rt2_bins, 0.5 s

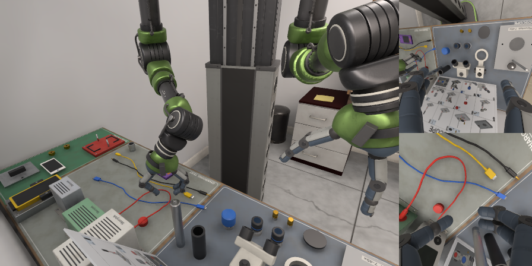R 292 -106 88, 2 0 -100, -58 82 -1, 40, tips 0 -29 130, 12 28 131, -12 28 131. L 329 281 299, -5 -30 -95, 31 90 -30, 126, tips 0 75 145, 12 -74 147, -12 -74 147. Base. Camera 700 222 569, -78 -40 -48, -43 90 -5

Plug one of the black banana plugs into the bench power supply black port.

0 85 147 127 127 130 199 175 128 128 128 128 128 128 128 128 128 128 128 128 128 128 128 0 128 128 128 128 128 128 128 128 128 128 128 128
